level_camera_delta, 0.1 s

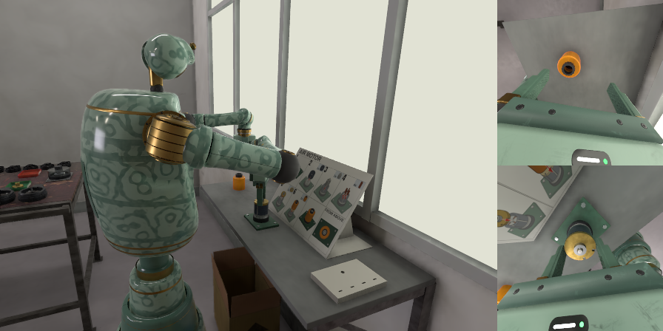R 54 449 1076, 0 100 -1, -22 -1 -98, 55. L -18 385 1467, 0 100 0, 100 0 8, 110. Base. Camera 1404, 0 28 96, 100 -1 0

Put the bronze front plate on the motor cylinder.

R500502500500500499515 L500500500 B500500500
